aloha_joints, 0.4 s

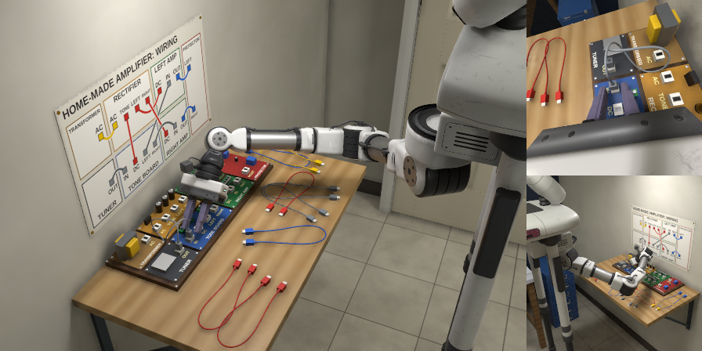R joints 54 66 -83 92 104 -72 -59, 772 93 52, -1 72 -70, 100 1 -1, 25. Torso joints 679. Base. Camera 150 935 959, 36 -72 -59, -90 -43 -3
[0.943, 1.144, -1.440, 1.612, 1.817, -1.259, -1.027, 0.22, 0.679, 0.000, 0.000, 0.000]

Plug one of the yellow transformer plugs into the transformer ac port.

[0.934, 1.352, -1.392, 1.603, 1.862, -1.464, -1.056, 0.22, 0.679, 0.000, 0.000, 0.000]
